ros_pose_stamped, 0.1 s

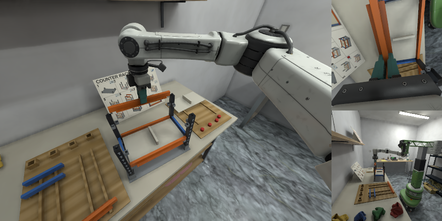R 882 -13 294, 1 4 -100, -99 14 0, 11. Base. Head -37 43. Camera 508 145 593, 58 -44 -68, -60 -80 0
pose: {position: {x: 0.8823, y: -0.0131, z: 0.2940}, orientation: {x: -0.655, y: 0.756, z: 0.013, w: 0.015}}
gripper: {position: 0.0114}
base: {forward: 0.0000, left: 0.0000, turn_left: 0.000}
head: {pan: -0.650, tilt: 0.750}

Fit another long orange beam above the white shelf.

pose: {position: {x: 0.8828, y: -0.0146, z: 0.2886}, orientation: {x: -0.651, y: 0.759, z: 0.017, w: 0.015}}
gripper: {position: 0.0000}
base: {forward: 0.0000, left: -0.0001, turn_left: 0.000}
head: {pan: -0.650, tilt: 0.747}
